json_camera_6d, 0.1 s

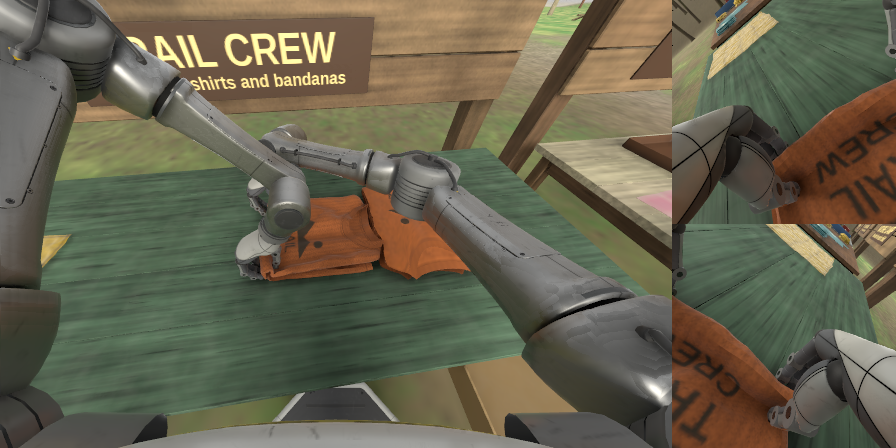R -205 -42 708, 9 65 75, -99 17 -3, 18, tips 15 29 135, 25 63 137, 7 64 136, -12 61 131. L -176 105 576, 9 65 75, 99 -16 3, 20, tips 15 -30 134, 25 -67 136, 7 -65 136, -11 -64 132. Base. Head 0 48. Camera 1320, 0 -67 -75
{"right": {"position": [-0.205, -0.042, 0.708], "rotation": [0.144, 0.739, -0.658, -0.986, 0.166, -0.029], "gripper": 0.018, "thumb": [0.015, 0.029, 0.135], "index": [0.025, 0.063, 0.137], "middle": [0.007, 0.064, 0.136], "ring": [-0.012, 0.061, 0.131]}, "left": {"position": [-0.176, 0.105, 0.576], "rotation": [-0.141, -0.739, 0.659, 0.986, -0.163, 0.028], "gripper": 0.020, "thumb": [0.015, -0.030, 0.134], "index": [0.025, -0.067, 0.136], "middle": [0.007, -0.065, 0.136], "ring": [-0.011, -0.064, 0.132]}, "base": [0.000, 0.000, 0.000], "head": [0.000, 0.837]}

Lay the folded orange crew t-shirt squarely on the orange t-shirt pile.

{"right": {"position": [-0.201, -0.041, 0.711], "rotation": [0.143, 0.738, -0.659, -0.986, 0.164, -0.031], "gripper": 0.000, "thumb": [0.016, 0.036, 0.135], "index": [0.024, 0.055, 0.135], "middle": [0.007, 0.058, 0.136], "ring": [-0.012, 0.056, 0.131]}, "left": {"position": [-0.174, 0.107, 0.579], "rotation": [-0.142, -0.739, 0.659, 0.986, -0.162, 0.031], "gripper": 0.001, "thumb": [0.016, -0.034, 0.135], "index": [0.025, -0.061, 0.135], "middle": [0.007, -0.059, 0.135], "ring": [-0.011, -0.058, 0.132]}, "base": [0.000, 0.000, 0.000], "head": [-0.002, 0.837]}
